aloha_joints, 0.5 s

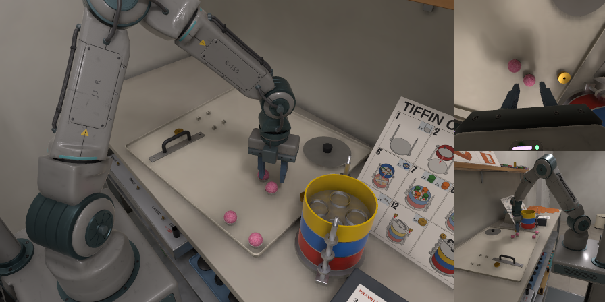R joints -30 32 -45 116 32 45 -66, 501 -46 66, 0 0 -100, 53 -85 0, 41. Torso joints 515. Base. Camera 55 -482 668, 45 62 -64, 79 -62 -5
[-0.521, 0.554, -0.784, 2.024, 0.554, 0.788, -1.154, 0.37, 0.515, 0.000, 0.000, 0.000]

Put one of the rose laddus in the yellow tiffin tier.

[-0.459, 0.615, -0.702, 2.053, 0.623, 0.688, -1.218, 0.37, 0.515, 0.000, 0.000, 0.000]
